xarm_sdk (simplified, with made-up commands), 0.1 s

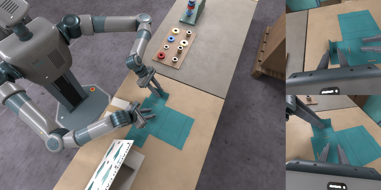R 723 170 899, 19 67 -72, 96 -28 0, 31. L 680 305 906, 61 11 -79, 19 -98 0, 32. Base. Camera 962 -133 1855, -33 34 -88, 77 64 -4
right.set_servo_cartesian([723.3, 170.5, 899.4, 179.7, -44.1, 74.1])
right.set_gripper_position(205)
left.set_servo_cartesian([679.5, 305.0, 905.7, 179.7, -38.1, 11.2])
left.set_gripper_position(212)
base.move(0.0, 0.0, 0.0)

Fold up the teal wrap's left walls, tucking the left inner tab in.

right.set_servo_cartesian([723.2, 170.9, 878.3, 180.2, -42.2, 73.9])
right.set_gripper_position(213)
left.set_servo_cartesian([682.5, 301.2, 901.7, 185.4, -37.6, 7.7])
left.set_gripper_position(210)
base.move(0.0, 0.2, 0.0)
